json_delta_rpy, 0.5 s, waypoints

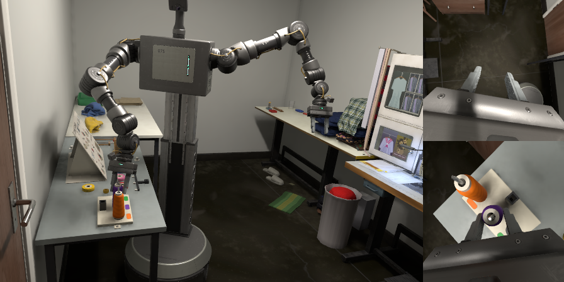R 578 -92 98, 42 -2 -91, -6 -100 0, 42. L 166 754 353, 49 9 -87, 18 -98 0, 53. Base. Camera 1741 419 750, -94 -11 -31, -15 99 9

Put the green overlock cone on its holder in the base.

{"right": {"position": {"x": -7.3, "y": 0.3, "z": 15.1}, "rotation": {"roll": 0.0, "pitch": 0.1, "yaw": 0.0}, "grip": 0.48}, "left": {"position": {"x": -2.4, "y": -14.5, "z": 0.2}}}
